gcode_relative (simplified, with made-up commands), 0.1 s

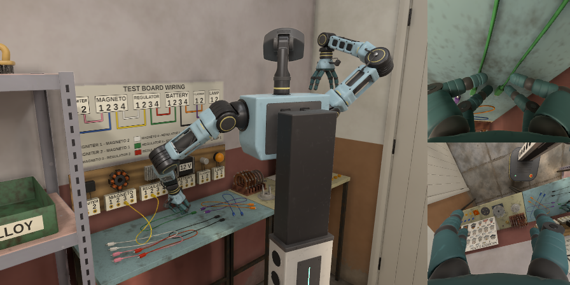R 266 -393 624, 0 0 -100, 0 100 0, 112, tips 19 -66 131, 19 66 131, -19 66 131, -19 -66 131. L 453 297 10, 20 -29 -94, 83 57 0, 29, tips 19 23 109, 19 -23 109, -19 -18 131, -19 18 131. Base. Camera -946 686 692, 90 -37 -22, -38 -93 -1

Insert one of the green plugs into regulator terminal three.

T2 G91 G1 X-1.6 Y-1.9 Z0.1 A0.0 B0.0 C-3.6 S29.9
